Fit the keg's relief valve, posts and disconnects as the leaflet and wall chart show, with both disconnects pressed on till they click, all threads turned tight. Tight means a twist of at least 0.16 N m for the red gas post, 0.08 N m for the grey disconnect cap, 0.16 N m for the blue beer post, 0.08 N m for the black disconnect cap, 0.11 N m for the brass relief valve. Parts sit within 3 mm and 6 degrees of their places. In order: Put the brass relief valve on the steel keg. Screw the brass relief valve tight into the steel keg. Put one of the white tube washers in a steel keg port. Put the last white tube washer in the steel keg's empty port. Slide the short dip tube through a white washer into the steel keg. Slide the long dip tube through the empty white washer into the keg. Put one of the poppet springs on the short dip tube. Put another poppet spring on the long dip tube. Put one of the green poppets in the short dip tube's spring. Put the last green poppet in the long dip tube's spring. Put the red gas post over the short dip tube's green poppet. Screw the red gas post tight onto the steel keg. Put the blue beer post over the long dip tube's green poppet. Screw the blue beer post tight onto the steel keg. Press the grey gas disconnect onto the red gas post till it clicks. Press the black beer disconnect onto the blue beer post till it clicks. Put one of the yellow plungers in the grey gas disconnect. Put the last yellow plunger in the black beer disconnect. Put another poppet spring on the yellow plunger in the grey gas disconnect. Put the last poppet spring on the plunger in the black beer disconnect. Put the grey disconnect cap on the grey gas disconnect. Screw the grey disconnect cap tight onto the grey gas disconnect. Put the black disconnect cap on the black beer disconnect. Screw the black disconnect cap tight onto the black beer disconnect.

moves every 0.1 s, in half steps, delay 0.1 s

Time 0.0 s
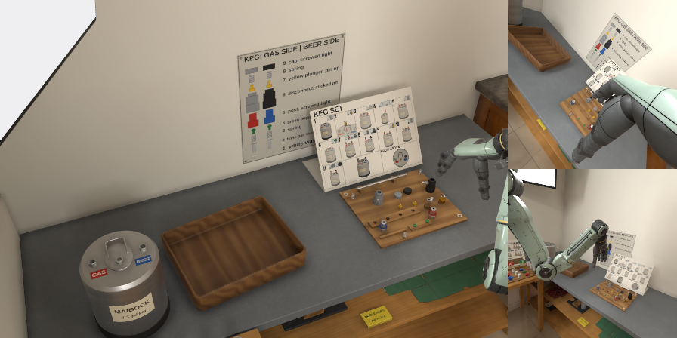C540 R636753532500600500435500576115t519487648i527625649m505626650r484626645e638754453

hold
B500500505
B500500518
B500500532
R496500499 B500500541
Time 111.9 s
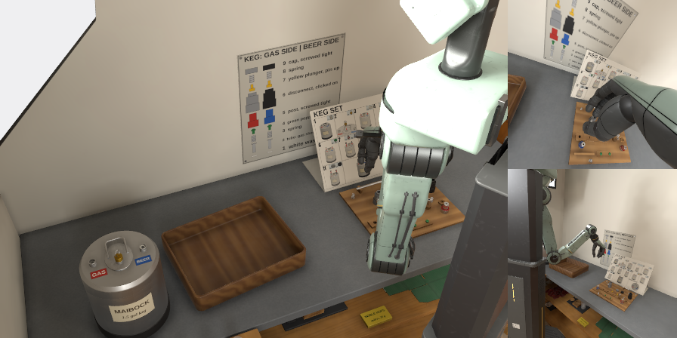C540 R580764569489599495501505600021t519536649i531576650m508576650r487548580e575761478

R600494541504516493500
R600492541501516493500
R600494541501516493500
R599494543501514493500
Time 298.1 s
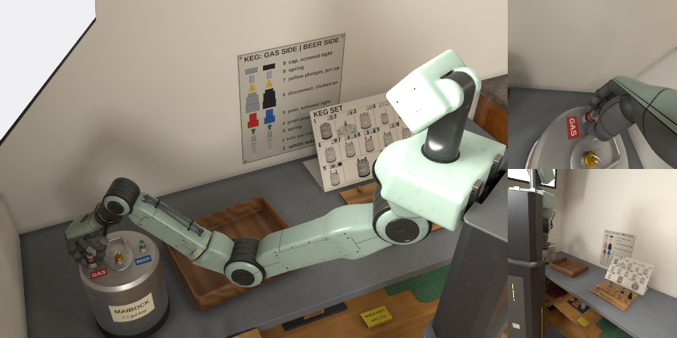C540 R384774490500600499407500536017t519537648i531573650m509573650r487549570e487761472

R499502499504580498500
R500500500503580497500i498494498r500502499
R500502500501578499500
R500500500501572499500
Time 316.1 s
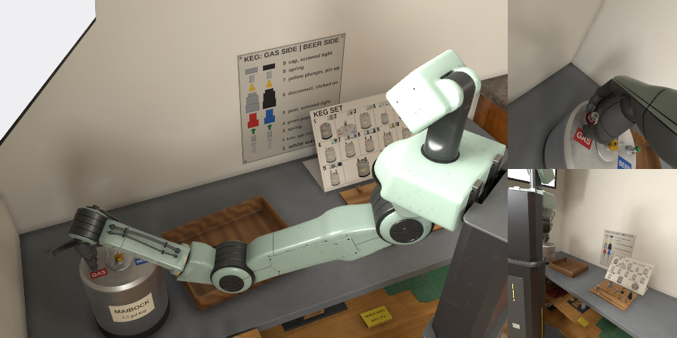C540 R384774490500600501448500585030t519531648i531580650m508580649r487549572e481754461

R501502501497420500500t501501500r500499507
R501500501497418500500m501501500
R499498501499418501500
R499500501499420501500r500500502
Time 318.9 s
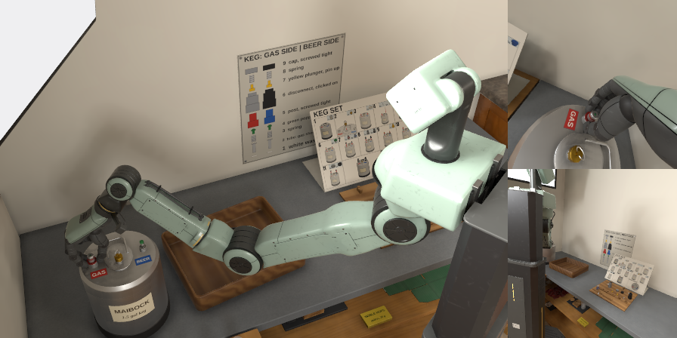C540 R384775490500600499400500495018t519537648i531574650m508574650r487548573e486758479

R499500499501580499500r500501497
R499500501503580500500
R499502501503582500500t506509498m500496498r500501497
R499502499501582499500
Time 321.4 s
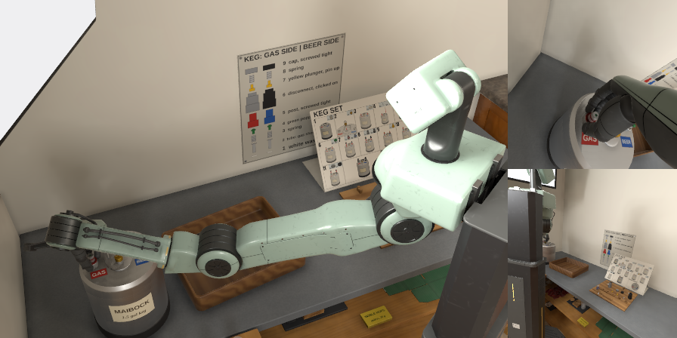C540 R384775490501600500496500600023t520533649i531575650m508576649r486552568e473736458

R500500500501456501500i500502500r500500501
R500500500500444500500t499501500i500503500m500501500r500498505
R500500500497434500500m500501500r501497508
R501500501499428501500r501497508
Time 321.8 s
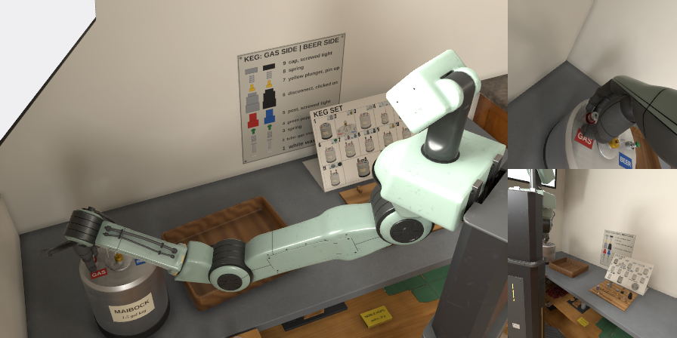C540 R384775490500600501461500592030t521530649i531579650m508579649r486551569e479750460

R501500501500424500500t499502500i500499500m500500501r501499507
R501500501500446500500t500506500i500495500m500496501
R500500500499476501500t500506500m500495500
Rt500501500i500495500m500494500
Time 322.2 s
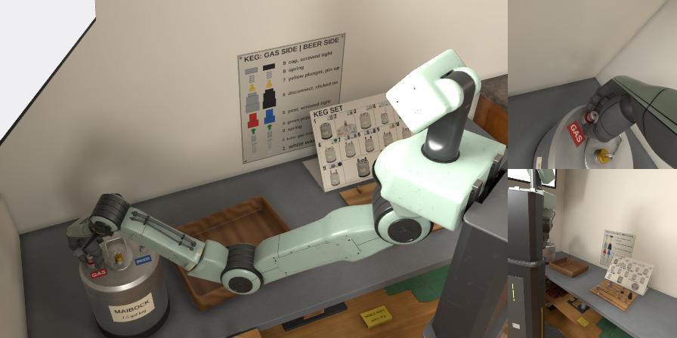C540 R384775490500600501420500560025t520534649i531577650m508578650r487548579e485760466

Ri500495500m500494500
R499500501i500495500m500494500
Rt501507498i500498499m500498498
Rt502520494i499494497m499494496r500500498
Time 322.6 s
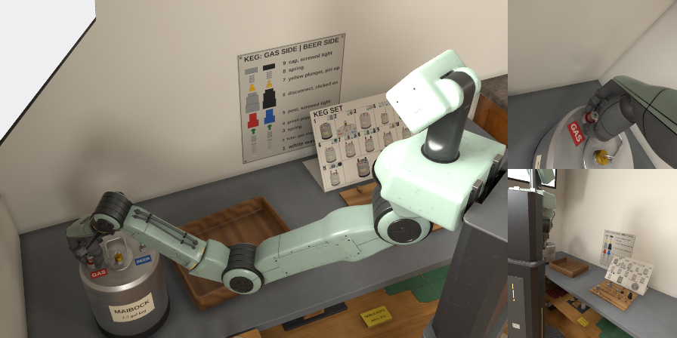C540 R384775490500600500419500559021t519533649i531573650m508572651r487548579e485760466

Rt503531490i498489496m499489494r500500496
Rt503533488i497486495m499486494
Rr500500496
R500498503r500500497
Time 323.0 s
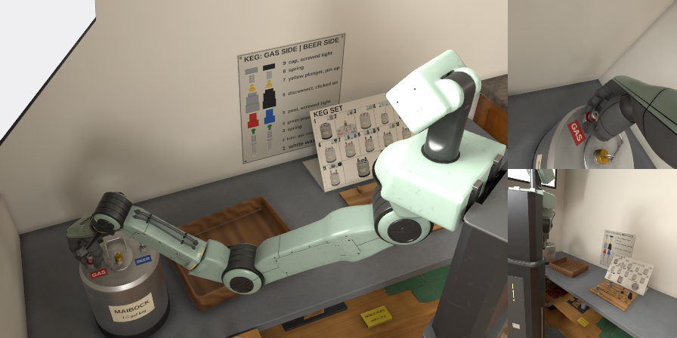C540 R384775490500600500419500559017t520537648i531573650m508573649r487548576e485760466

R503498503500516500500r500500497
R501498501500538500500r500500497
R500498503500548500500
R502498504500548500500t505530489m499485493r499501497
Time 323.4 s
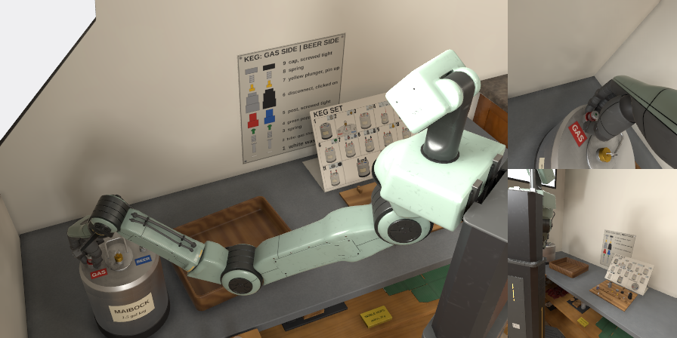C540 R384775490500600500432500573016t517538648i531573650m508574650r487549572e483757463

R502498504501532499500
R502500504501514499500
R503498505500522500500t510530489r500502498
R504498504500538500500
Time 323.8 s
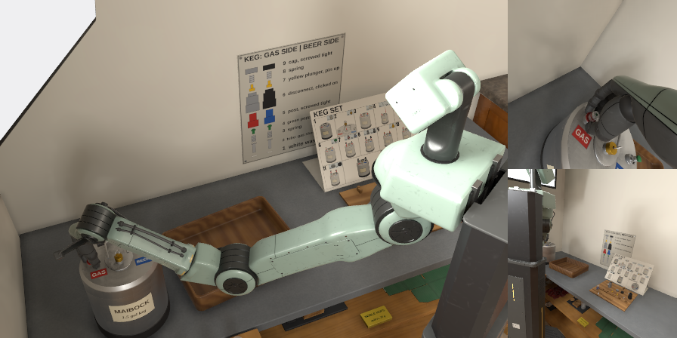C540 R384775490500600500448500586016t514538648i531572649m507573650r486550569e481753461

R504500504501532499500
R504498504501514499500
R504498504500520500500t512530489i497486495m500484493
R504500504500538500500
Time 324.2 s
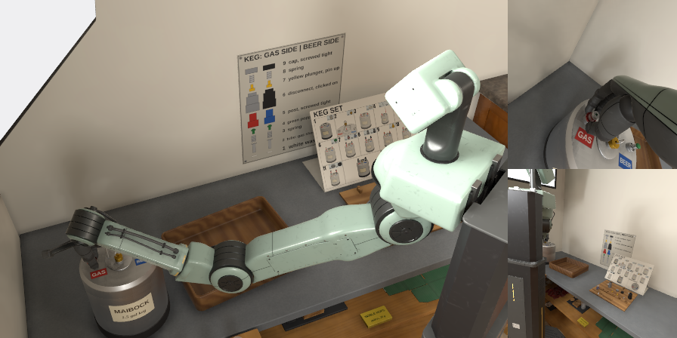C540 R384775490500600500464500593016t514538648i531572649m507574650r486551568e479750460

R503500503500532500500
Rt511526491i497488496m499487494
R504500504501500499500t505511497i499495498m499494497
R504500504501494499500t499500500i500501500m500499500
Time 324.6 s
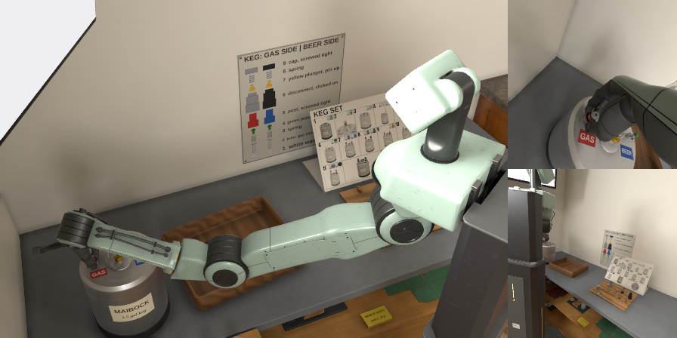C540 R384775490500600500481500598016t514538648i531572649m509574650r486551568e476744458

Rt499500500m500501500
Rt499500500i500501500
R503502500500500500500i500501500m500501500
Rt500499500i500502500m500503500
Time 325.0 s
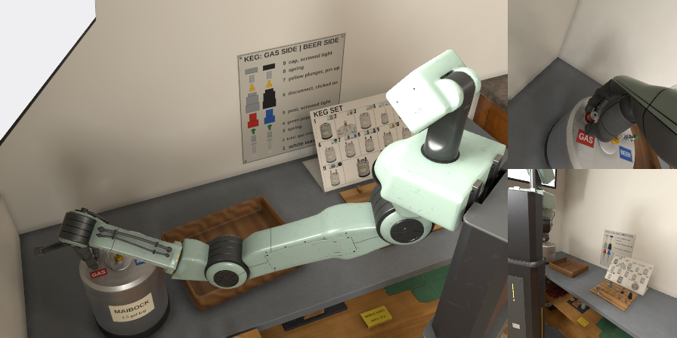C540 R384774490500600500479500598020t514535648i532574650m508574650r486551568e476744459

Rt502495500i499506500m500506500r500499502
Rt504494500i499508500m500506500r500499506
Rt505496500i499505500r500497508
R500498500500498500500t503499500r500498508
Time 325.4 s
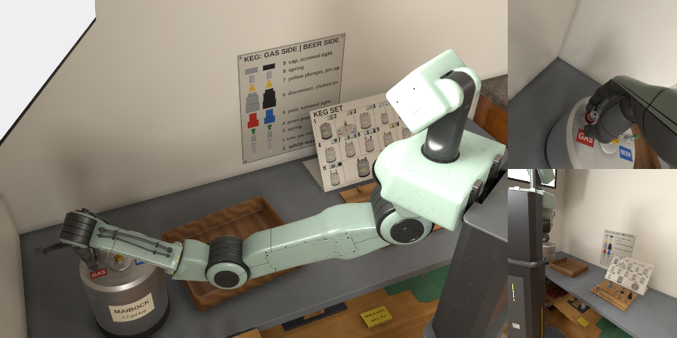C540 R384775490500600500479500598032t516530648i531581650m508581650r486550572e476745459

R500500500500476500500r500499506
R500500500500450500500t501501500
R501500501499438501500
R500500503499430501500r500500501
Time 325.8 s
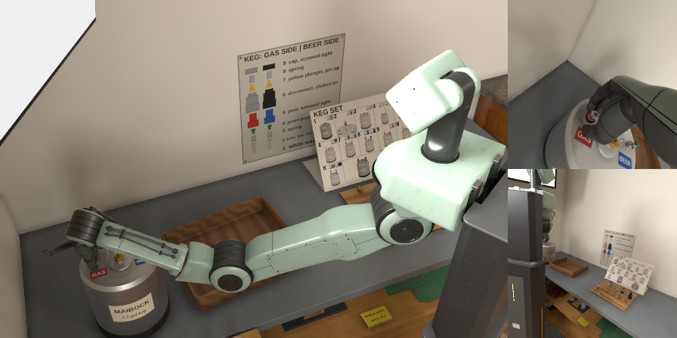C540 R384775490500600500455500589032t519530648i530582650m508581650r486548579e481754461

R500500500500424500500
R500500500500442500500
R501500501499474501500
hold
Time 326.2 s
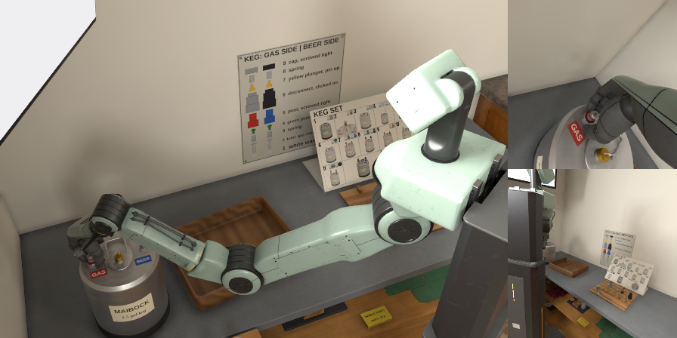C540 R384775490500600501421500561032t519531648i530582650m508581650r486548580e485760466

Rt500499500m500499499
Rt500503500i500497500m500495499
Rt500504500i500496500m500495500
Ri500495500m500496500
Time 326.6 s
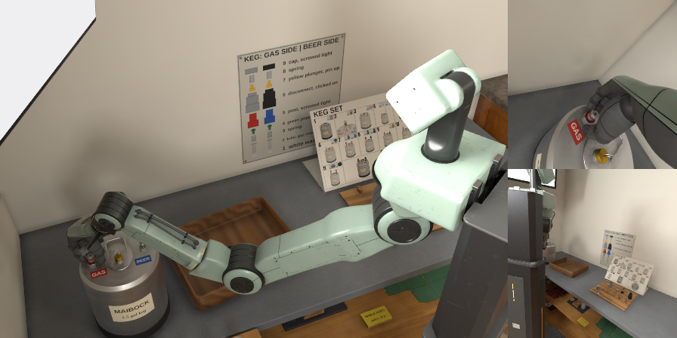C540 R384775490500600500419500559028t519532648i530580650m508578649r486548580e485760466

Rt500503500i500495500m500496500
Rt500503500i500495500m500495500
Rt500503500i501500500
Rt500501500i500499500m499500500
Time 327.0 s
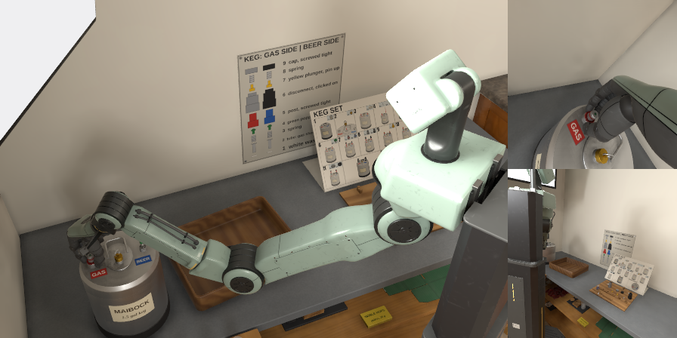C540 R384775490500600500419500559021t519535649i531576650m508574650r486548580e485760467

Rt501512497i499493498m499495498r500500498
Rt502521493i498488496m499491495r500500496
Rt502521493
Rt502521493i498487496m500490496r500500496
Rt502522493r500500497
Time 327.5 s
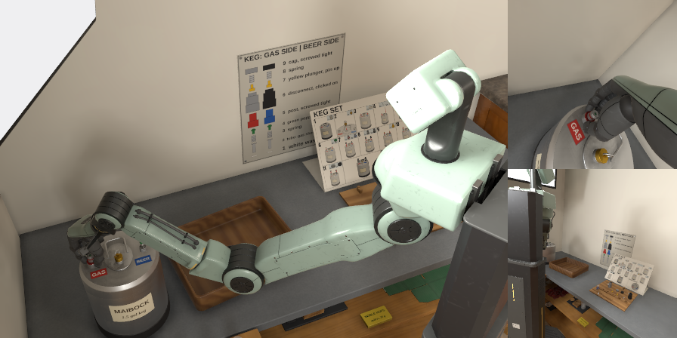C540 R384775490500600500419500559017t519537648i531575650m508572649r486548576e485760467

Rr500500497
Rt502523493i498487496m499490496r500501497
Rt503524492r500501497
Ri498486496r500501497
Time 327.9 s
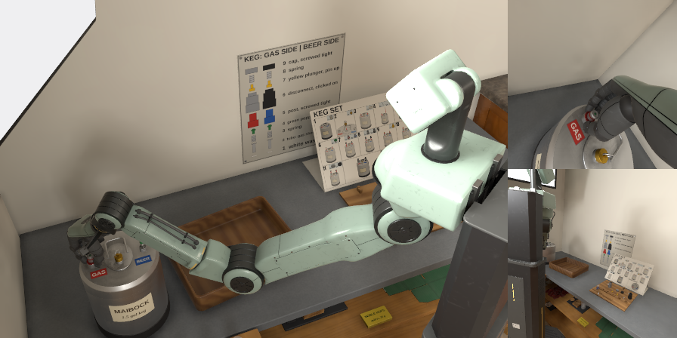C540 R384775490500600500419500559017t519537648i531575650m508572649r486549572e485760467

Rt503525491i498486495m500489495r500501497
Ri498485495
Rt503526491i497485495r500501498
R499500499500512500500m500488495r500502499
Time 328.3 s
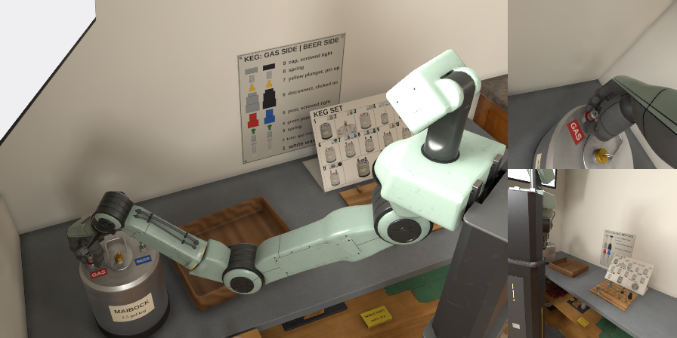C540 R384775490500600500419500559016t519537648i531574650m508572649r486550568e485760467

R499500499500534500500t503529489i497484494m500487494
R500500500500546500500
R500500500500548500500t505529489
R500498500501536499500t508529489m498485493
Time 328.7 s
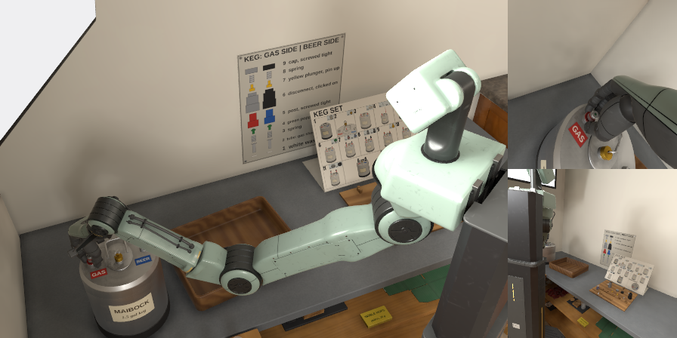C540 R384775490500600500434500575016t516538648i531573650m509573650r486552567e483758464

R501498501501516499500
R501498501500518500500t512529490
R501498501500536500500
R501498501500534500500t514529489
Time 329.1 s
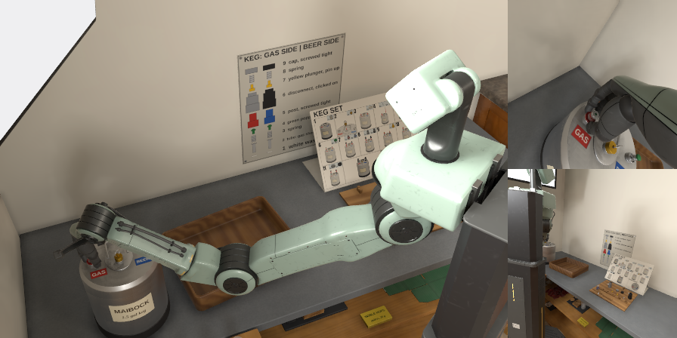C540 R384775490500600500450500587014t513539647i532572649m507572649r486552567e481754461

hold
R501498501500518500500t516529489
R503498503500536500500
R503498503501534499500
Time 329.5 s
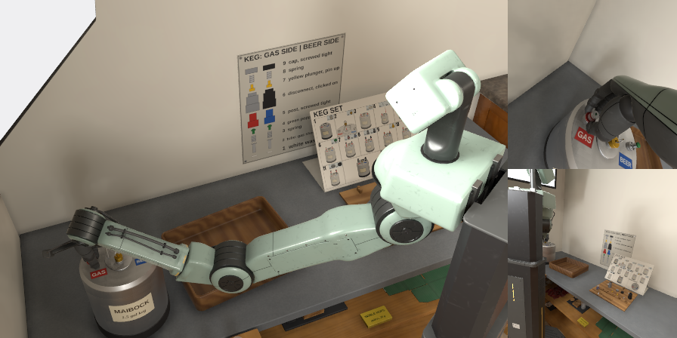C540 R384775490500600500471500596015t515539648i532572649m507573650r486552567e477746459

R503500503501518499500t513527490
R500500503500502500500t507514496i498493498m500493497
R500500503500494500500t501500500i500499500m500501500
R500500503500494500500t501500500i500501500
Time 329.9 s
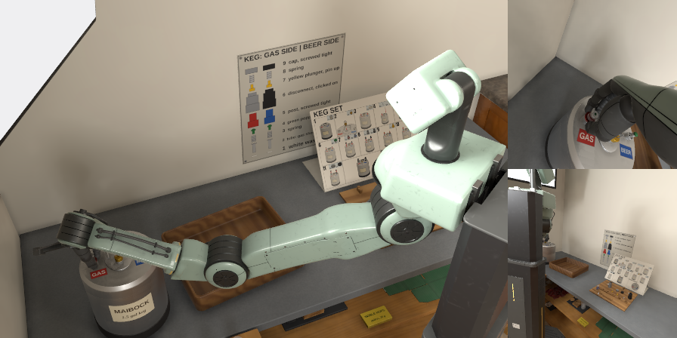C540 R384775490500600500480500598016t514537648i532573649m507572649r486552567e476745459

Rt501500500m500502500
R500500500i500501500
Rt501500500i500502500m500502500
Rt501497500i500506500m500506500r500499501
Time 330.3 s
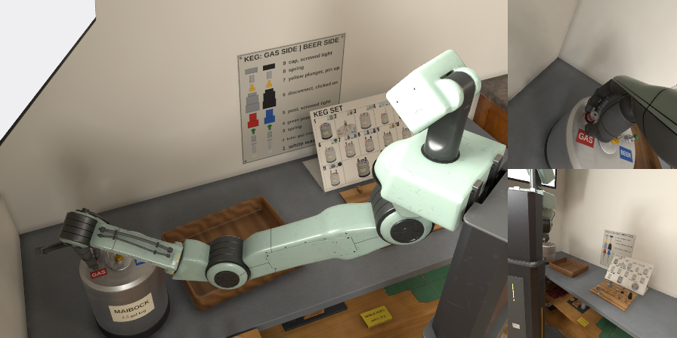C540 R384775490500600500478500598021t514535648i532575650m507574649r486552567e476745459

Rt504494500i499508500m500507500r500498505
Rt505494500i499505500r500497508
Rt504498500m501503500r500497508
R500500500500482500500r500499506
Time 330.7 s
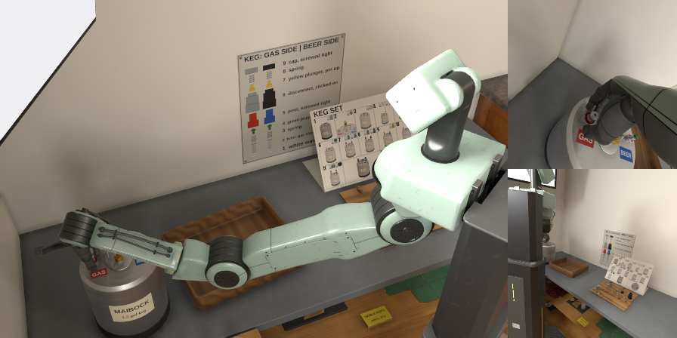C540 R384775490500600500478500598033t519529648i531582650m508581649r486549575e476745459

R500500500500456500500r500500504
R501500501500440500500
R501500501500432500500
R500500500499424501500r500500501
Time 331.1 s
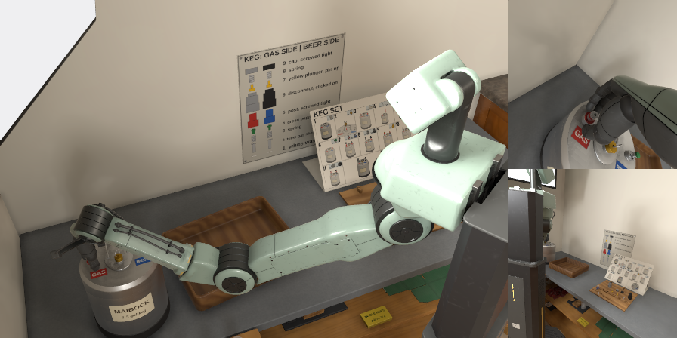C540 R384775490500600501446500584033t519530648i531582650m508582649r486549579e481753461

R500500500499436501500
R501500501499466501500
hold
hold
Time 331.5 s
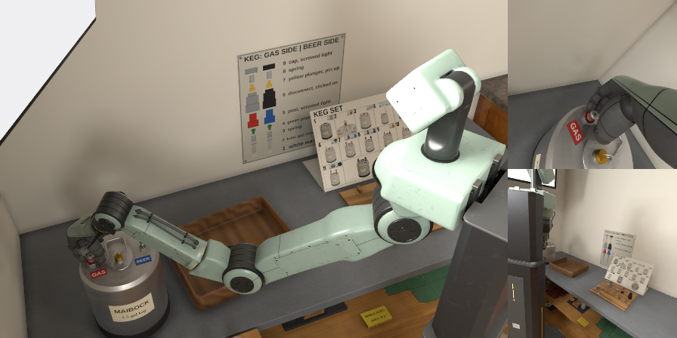C540 R384775490500600500419499558033t519530648i531582650m508582649r486549580e485760466

Rt500502500i499498500m500497500
Rt500503500i499496500m500496500
Rm500496500
Rt500503500i500496500m500496500
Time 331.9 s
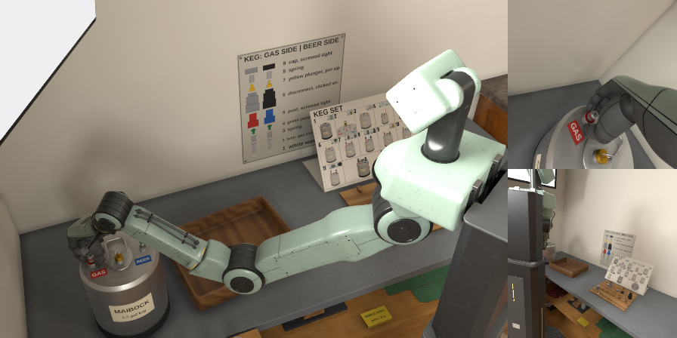C540 R384775490500600500419500559027t519532648i530579650m508579650r486549580e486761467

Ri500496500m500496500
Rt500503500i500496500m500496500
Ri500501500m500496500
Rt500498500i500501500m500495500
Rt500503499i500497499m500499499
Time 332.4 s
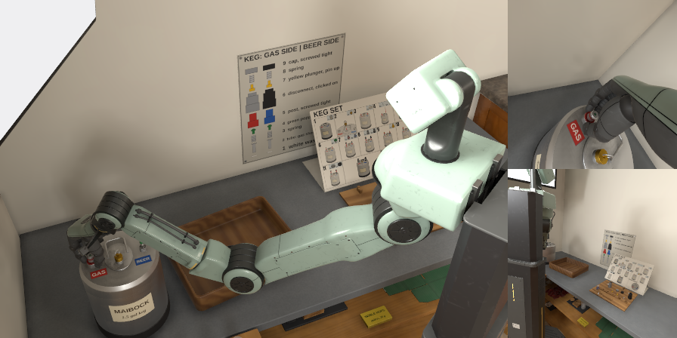C540 R384775490499600500419500559022t519534648i531577650m508573650r486549580e485760467

Rt501515496i499491498m499494497r500500497
Rt502518495i499490497m499493496r500500496
Rt502514497i499493498
Rt502516495i499491497m500493497r500500497
Rt502519495i498489497m500492497r500500497
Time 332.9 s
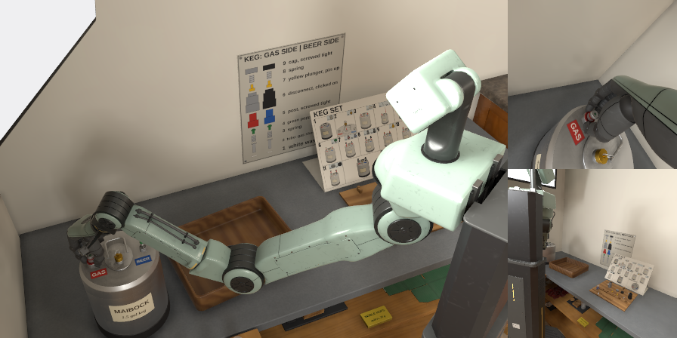C540 R384775490500600500419500559018t519537648i531575650m508571649r486549576e486761467

Rt502520494r500500497
Rt503521494i498488497m500492497r500501497
Ri498488496r500501497
hold
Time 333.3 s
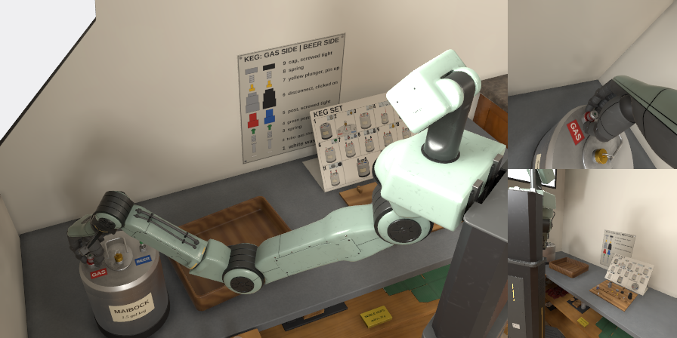C540 R384775490500600500419500559017t519537648i531575650m508571649r486549572e486760467

R499500499t503522493i498487495m499491496r500501497
R499500499500510500500r500501497
R499500499500530500500t503525491i498486495m499490495
R499500499500544500500t504528490i497484495m500488495r500501499
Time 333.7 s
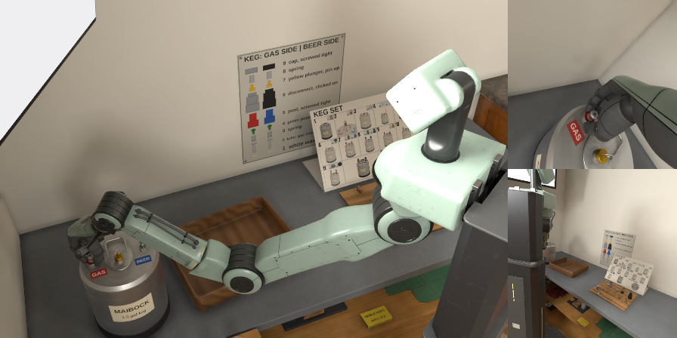C540 R384775490500600500421500561016t519537648i531574650m508571649r486550569e485760466

R499500499501550499500t506528490
R500500500501540499500
R501500501500520500500t510528490i497486495m499486494
R503500500500516500500
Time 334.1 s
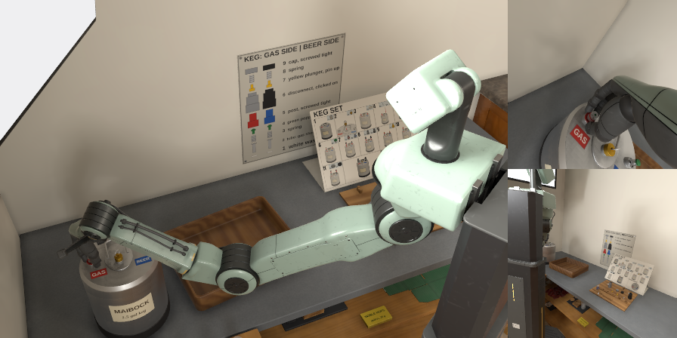C540 R384775490500600500445500583015t514538648i531572650m509572650r486551568e482755462

R501502501500532500500
R501502501501536499500t512529490m498486493
R501500499501520499500t514529490
R501500499500516500500
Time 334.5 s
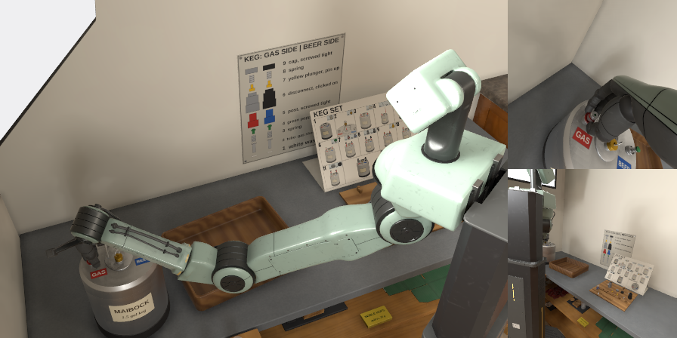C540 R384775490500600500462500592014t512538647i531572650m508571649r486551568e479751460

R501500501500532500500t517528489i497486494
R500500500500536500500
R497500497500520500500t517528489i496484493m501493497
R493498499500504500500t509515496i498490497m500499500
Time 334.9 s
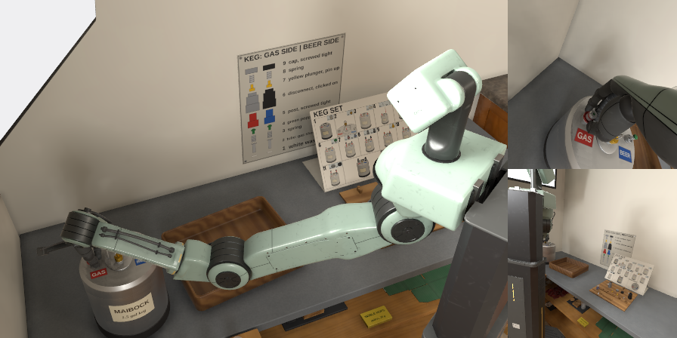C540 R385775490500600500480500598010t513540647i531574650m507565646r486551568e477745459

R493498502500494500500t500500501i500498500m500503501
R493500502500492500500t499498500i500499500m500504501
R494500500t499499500m500504501
Rt500499500i500500499m500503501
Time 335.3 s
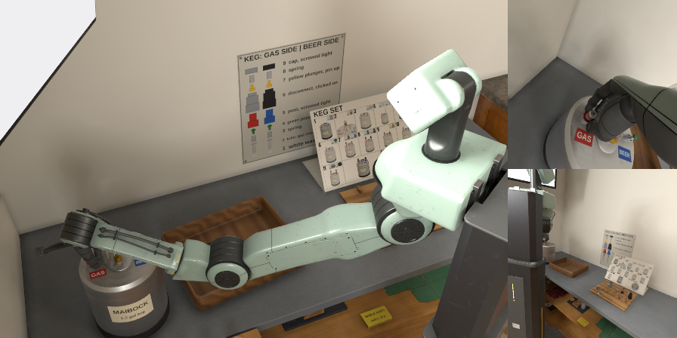C540 R385775490500600500479500598015t512537647i532575650m507567647r486551568e477745459

Ri500501500
Rt501496500i500505500m500505501
Rt505493500i499507500m500513502r500498505
Rt507492501i499505500m501515502r500497508
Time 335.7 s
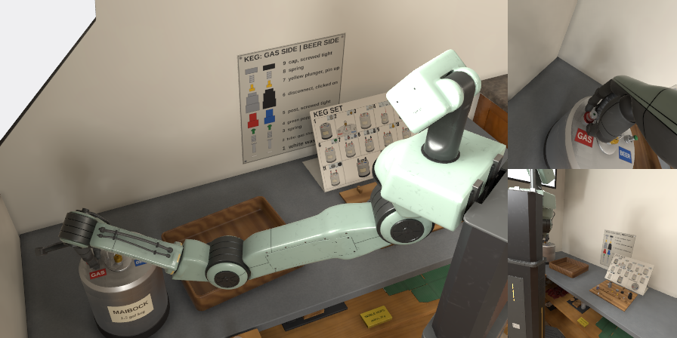C540 R384775490500600500479500598021t512535647i532578650m507571648r486551568e476745459

Rt506497501m501509502r500497508
R500496500m501502501r500499506
R501486501r500500504e500488500
R501472501e500474500
